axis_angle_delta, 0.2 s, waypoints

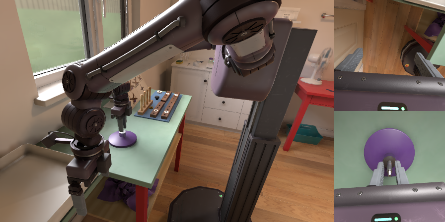R 514 40 72, 0 0 -100, -9 -100 0, 22. L 424 463 156, 0 0 -100, 0 -100 0, 110. Base. Camera 212 782 568, 11 -89 -45, -98 -16 7

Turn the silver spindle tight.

right position: 0.1 0.0 0.1; rotation: 0.02 0.00 1.00 26.0
left position: 0.0 0.0 0.0
base: 0.0 0.0 0.0
